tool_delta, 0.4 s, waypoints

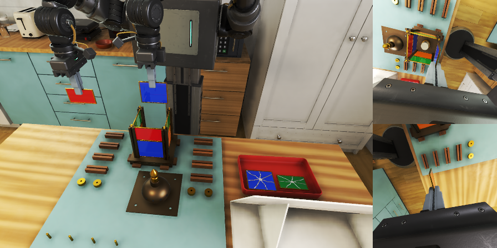R -346 364 624, 0 100 0, -10 0 -100, 2. L -105 339 628, 0 100 0, 9 0 100, 2. Base. Camera 610, 0 63 78, 100 -1 0

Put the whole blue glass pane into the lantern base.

R501501499500500500498 L502502512500500500498 B500500500
